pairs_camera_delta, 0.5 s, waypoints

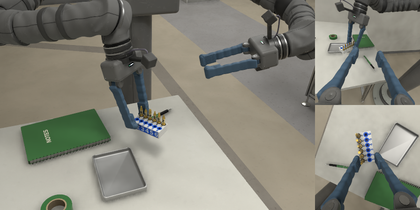R -49 30 774, 21 88 43, -54 47 -70, 39. L 129 -101 798, -97 24 9, -7 -56 83, 50. Camera 552, 2 -83 -56

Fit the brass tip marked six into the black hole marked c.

R: position x=-36 y=+44 z=-31 rotation rx=-0.6 ry=+21.4 rz=+14.4 grip=-10 | L: position x=+0 y=+0 z=+0
